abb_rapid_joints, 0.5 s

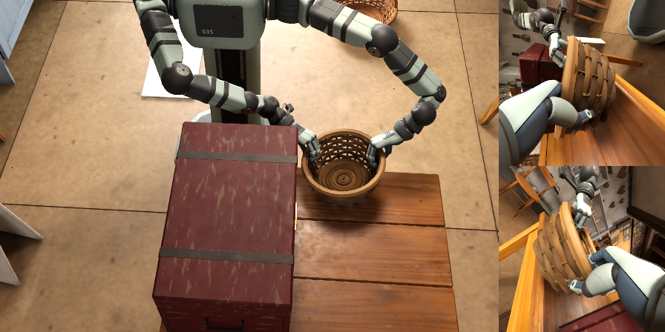R joints 80 -18 59 81 -2 45 -82, 404 303 74, 38 35 -86, 41 77 49, 12, tips 13 24 104, 18 49 105, 4 50 105, -10 50 102. L joints 101 58 -20 50 -85 -39 -96, 430 495 87, 46 -9 -88, -2 99 -11, 2, tips 14 -31 103, 17 -45 105, 3 -44 104, -11 -43 103. Torso joints 672. Camera 1429 223 1521, -56 -6 -83, -8 100 -2
T_ROB_R: MoveAbsJ [80.5,-18.1,58.6,81.4,-1.8,45.2,-82.3], vmax, fine, tool0;
T_ROB_R: g_MoveTo 12.4;
T_ROB_R: Set_thumb [12.7,24.3,104.2];
T_ROB_R: Set_index [17.6,48.8,104.9];
T_ROB_R: Set_middle [3.5,49.8,105.0];
T_ROB_R: Set_ring [-10.4,49.6,102.4];
T_ROB_L: MoveAbsJ [101.4,57.8,-20.3,49.5,-84.6,-39.1,-95.6], vmax, fine, tool0;
T_ROB_L: g_MoveTo 1.6;
T_ROB_L: Set_thumb [14.0,-30.5,103.2];
T_ROB_L: Set_index [17.0,-45.2,104.9];
T_ROB_L: Set_middle [3.4,-44.2,104.2];
T_ROB_L: Set_ring [-11.0,-42.5,102.5];
Set_torso [672.2];

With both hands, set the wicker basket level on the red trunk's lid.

T_ROB_R: g_MoveTo 0.0;
T_ROB_R: Set_thumb [13.7,33.5,102.5];
T_ROB_R: Set_index [17.6,41.3,103.3];
T_ROB_R: Set_middle [3.5,44.0,104.3];
T_ROB_R: Set_ring [-10.6,44.2,102.2];
T_ROB_L: MoveAbsJ [101.5,57.8,-20.4,49.5,-84.7,-39.1,-95.6], vmax, fine, tool0;
T_ROB_L: g_MoveTo 0.0;
T_ROB_L: Set_thumb [12.4,-55.8,91.1];
T_ROB_L: Set_index [16.2,-22.7,92.1];
T_ROB_L: Set_middle [3.9,-39.2,101.8];
T_ROB_L: Set_ring [-10.5,-41.3,101.7];
